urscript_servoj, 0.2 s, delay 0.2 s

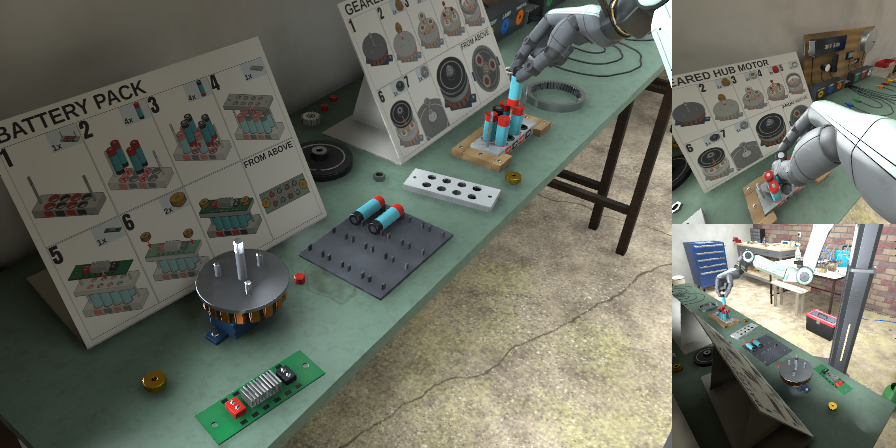R joints -7 8 102 34 -70 12, 601 234 158, -10 63 -77, 99 16 0, 5, tips 19 39 149, 21 74 150, 8 54 76, -14 52 67. Torso joints 745. Base. Camera -537 393 642, 79 12 -60, 14 -99 -1
servoj([-0.1289, 0.1424, 1.7785, 0.5950, -1.2245, 0.2058])
rq_move(243)
set_thumb([0.019, 0.039, 0.149])
set_index([0.021, 0.074, 0.150])
set_middle([0.008, 0.054, 0.076])
set_ring([-0.014, 0.052, 0.067])
set_torso([0.745])
set_base([0.000, 0.000, 0.0000])

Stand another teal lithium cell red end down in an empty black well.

servoj([-0.1315, 0.1312, 1.7698, 0.5940, -1.1949, 0.1983])
rq_move(255)
set_thumb([0.021, 0.053, 0.145])
set_index([0.023, 0.062, 0.146])
set_base([0.000, 0.000, 0.0001])
